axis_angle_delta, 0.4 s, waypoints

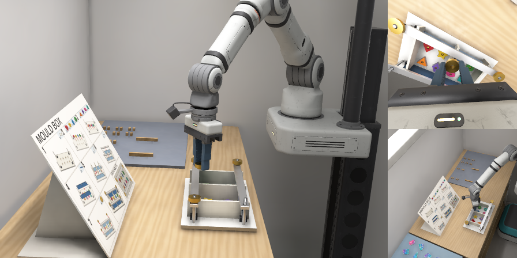R 418 523 115, 0 0 -100, 54 -84 0, 27. Base. Camera 431 1720 537, 1 -96 -27, -100 -2 4

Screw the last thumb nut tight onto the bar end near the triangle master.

position: -6.9 8.7 0.0; rotation: 0.01 0.01 1.00 20.8; gripper: 0.0
base: 0.0 0.0 0.0
